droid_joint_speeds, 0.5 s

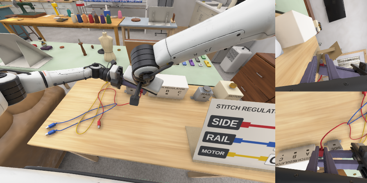R joints 122 5 -117 107 -94 61 -58, 469 21 991, 45 3 -89, 31 93 19, 15. L joints 76 38 -98 73 -6 61 -24, 502 16 995, -14 -97 -17, -16 -15 98, 27. Torso joints 379. Base. Head 6 48. Camera 148 8 1346, 66 7 -74, 11 -99 0

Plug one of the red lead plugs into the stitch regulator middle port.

[0.00, 0.00, 0.00, 0.00, 0.00, 0.00, 0.00, 1.00, 0.01, 0.08, 0.01, -0.05, -0.01, 0.13, 0.01, 0.79, 0.000, 0.000, 0.000, 0.000, 0.00, 0.00]
